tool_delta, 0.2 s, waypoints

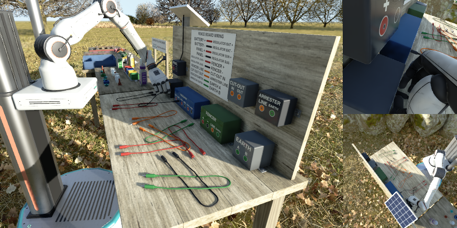R -25 466 1367, 30 94 14, 35 3 -94, 8, tips 24 45 154, 25 88 157, 9 62 105, -14 57 93, -30 55 84. Base. Camera 495, 0 42 91, 100 0 0

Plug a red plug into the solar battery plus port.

R499500495500500500499t500500500i500500500m500500501r500500500l501500500 B500500500
